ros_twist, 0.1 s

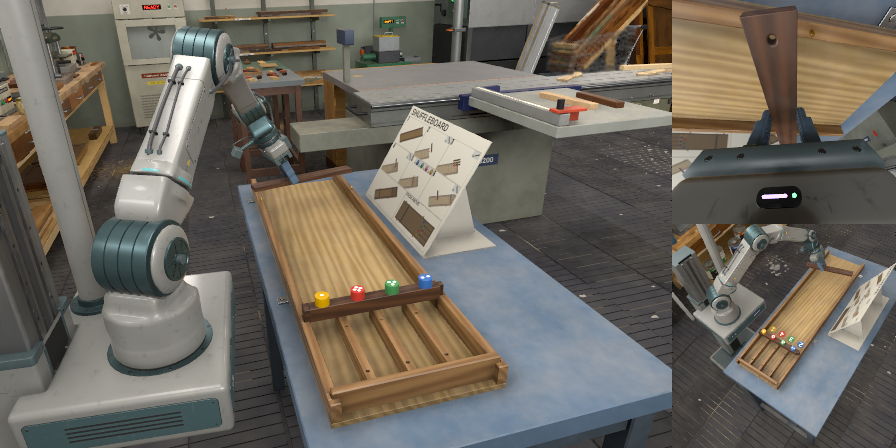R 334 600 964, 42 13 -90, -30 95 0, 35. Base. Camera 242 -706 1419, 15 90 -42, 98 -18 -3

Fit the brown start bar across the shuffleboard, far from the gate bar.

twist: {linear: {x: 0.016, y: 0.056, z: -0.087}, angular: {x: -0.01, y: 0.02, z: -0.55}}
gripper: {position: 0.025}
cmd_vel: {linear: {x: 0.000, y: 0.000}, angular: {z: 0.00}}
